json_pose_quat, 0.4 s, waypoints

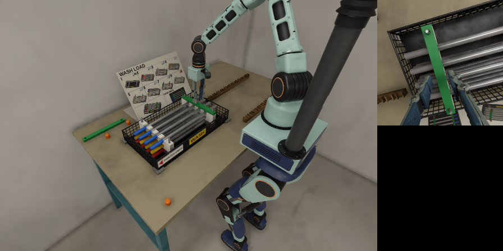R 459 27 142, 0 0 -100, -1 100 0, 38. Base. Camera -180 715 752, 55 -52 -65, -70 -71 -1
{"arm": {"position": [0.459, 0.027, 0.142], "rotation": [0.001, -0.004, 1.000, -0.001], "gripper": 0.038}, "base": [0.000, 0.000, 0.000]}

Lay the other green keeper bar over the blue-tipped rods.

{"arm": {"position": [0.459, 0.027, 0.152], "rotation": [0.000, -0.008, 1.000, -0.001]}}
